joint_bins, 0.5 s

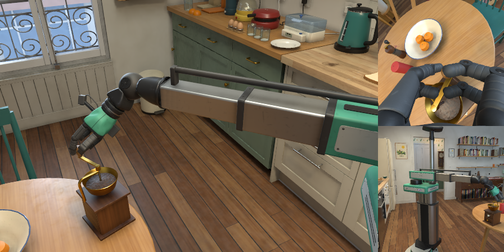R joints -82 158 185 36 -58 66, 57 961 979, -42 59 -68, 90 22 -37, 0, tips 1 -4 148, 18 11 108, -18 11 108, -18 -11 108. Torso joints 817. Camera -543 415 1500, 81 28 -52, 31 -95 -2

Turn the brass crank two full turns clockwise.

131 128 128 130 126 125 0 128 130 127 128 128 128 128 128 128 128 128 128 128
